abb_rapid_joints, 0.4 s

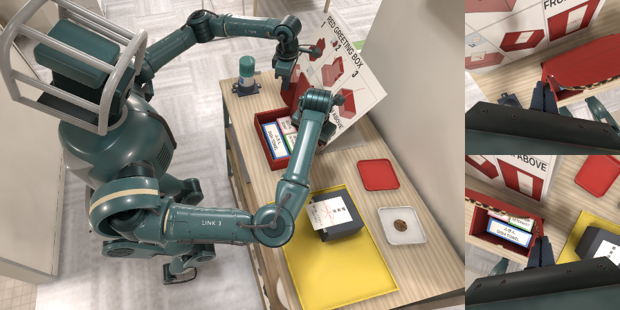R joints 94 24 -74 80 -94 96 21, 554 -86 166, 18 12 -98, 56 -83 0, 2. L joints 98 28 -82 73 -88 98 9, 566 150 165, 10 -6 -99, -59 -81 -1, 2. Torso joints 338. Base. Camera 217 -519 878, 12 53 -84, 97 -25 -2
T_ROB_R: MoveAbsJ [93.8,24.1,-74.0,79.5,-94.4,95.9,20.9], vmax, fine, tool0;
T_ROB_R: g_MoveTo 1.7;
T_ROB_L: MoveAbsJ [98.5,28.1,-81.5,73.0,-87.9,97.6,9.4], vmax, fine, tool0;
T_ROB_L: g_MoveTo 1.9;
Set_torso [337.6];
Set_base [0.0,0.0,0.0];

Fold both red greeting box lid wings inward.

T_ROB_R: MoveAbsJ [94.3,23.0,-75.3,84.5,-97.9,96.3,43.0], vmax, fine, tool0;
T_ROB_R: g_MoveTo 0.0;
T_ROB_L: MoveAbsJ [98.8,29.2,-82.2,79.4,-90.4,96.0,31.2], vmax, fine, tool0;
T_ROB_L: g_MoveTo 0.4;
Set_base [-0.1,0.1,0.0];
